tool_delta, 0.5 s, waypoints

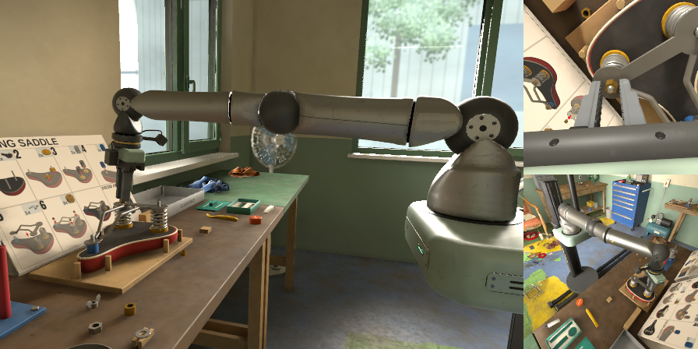R -339 183 820, -11 99 3, 70 10 -71, 19. Base. Camera 313, 0 15 99, 100 -3 0

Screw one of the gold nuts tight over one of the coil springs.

R500501500500499374499 B500501500
